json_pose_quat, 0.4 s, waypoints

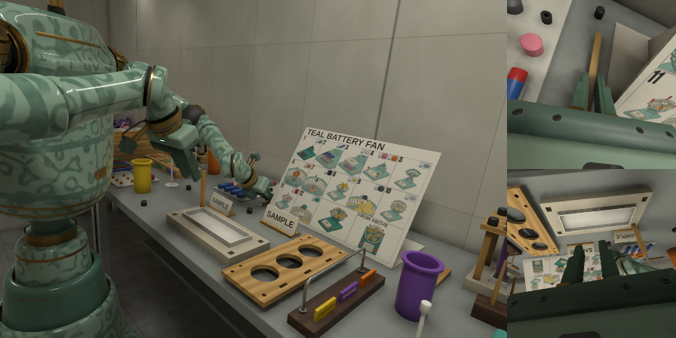R 425 -133 195, 28 41 -87, -82 58 1, 23. L 618 222 19, 60 49 -64, 71 -69 14, 11. Base. Camera 578 -788 395, -3 96 -26, 100 5 7
{"right": {"position": [0.425, -0.133, 0.195], "rotation": [0.229, -0.444, 0.858, 0.122], "gripper": 0.023}, "left": {"position": [0.618, 0.222, 0.019], "rotation": [0.105, -0.822, -0.379, -0.413], "gripper": 0.011}, "base": [0.000, 0.000, 0.000]}

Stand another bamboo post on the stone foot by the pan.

{"left": {"position": [0.617, 0.221, 0.071], "rotation": [0.076, -0.815, -0.427, -0.385], "gripper": 0.000}}
